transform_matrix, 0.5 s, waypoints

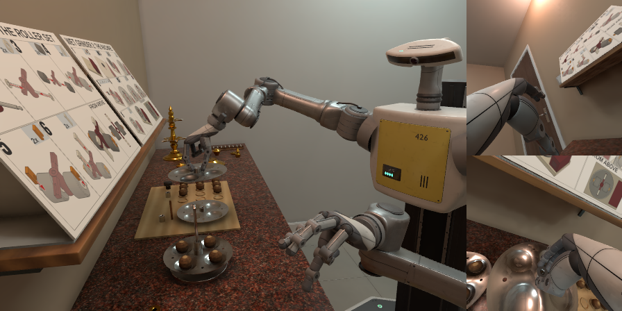R 638 -402 230, 11 13 -99, 77 -64 0, 18, tips 16 33 134, 26 67 136, 6 66 135, -11 47 60. L 722 212 238, 89 2 -46, -44 -23 -87, 104, tips 9 10 133, 25 -111 135, 7 -113 136, -11 -44 71. Base. Camera 1027 576 558, -46 -85 -27, -87 49 -5
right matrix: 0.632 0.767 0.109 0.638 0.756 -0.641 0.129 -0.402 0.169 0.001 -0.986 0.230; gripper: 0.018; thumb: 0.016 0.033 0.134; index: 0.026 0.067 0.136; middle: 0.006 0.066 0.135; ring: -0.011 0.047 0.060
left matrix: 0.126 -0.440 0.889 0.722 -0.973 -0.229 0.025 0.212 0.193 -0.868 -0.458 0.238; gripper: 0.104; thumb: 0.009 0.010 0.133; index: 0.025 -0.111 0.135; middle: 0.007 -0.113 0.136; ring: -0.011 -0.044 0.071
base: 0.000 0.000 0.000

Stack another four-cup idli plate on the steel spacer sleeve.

right matrix: 0.141 0.990 0.025 0.727 0.974 -0.144 0.174 -0.219 0.176 0.000 -0.984 0.257; gripper: 0.003; thumb: 0.016 0.052 0.128; index: 0.024 0.056 0.132; middle: 0.006 0.058 0.131
left matrix: 0.126 -0.441 0.889 0.722 -0.973 -0.229 0.024 0.213 0.193 -0.868 -0.458 0.237; index: 0.026 -0.113 0.135; middle: 0.006 -0.113 0.136
